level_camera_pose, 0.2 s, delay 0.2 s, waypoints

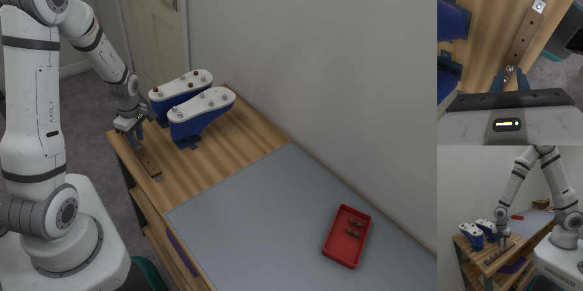R -257 748 723, 0 100 -1, -42 0 -91, 27. Base. Camera 810, 1 73 69, 100 -2 0
R436687431500600499458500409027 B500500500

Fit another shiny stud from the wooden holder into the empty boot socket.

R435688431500600500459500409027
